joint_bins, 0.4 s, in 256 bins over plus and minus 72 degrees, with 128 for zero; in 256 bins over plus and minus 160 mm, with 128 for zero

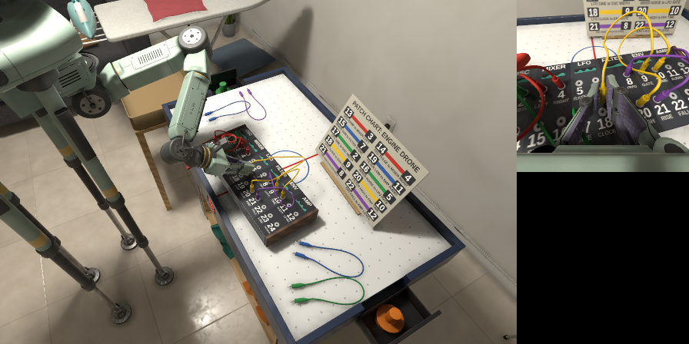R joints 20 104 103 132 134 101 -124, 437 -455 850, 70 -42 -58, -51 -86 0, 11. Torso joints 610. Base. Camera -47 -921 1660, 48 41 -78, 65 -76 0

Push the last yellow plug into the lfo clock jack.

131 131 131 129 125 127 122 16 126 128 128 128
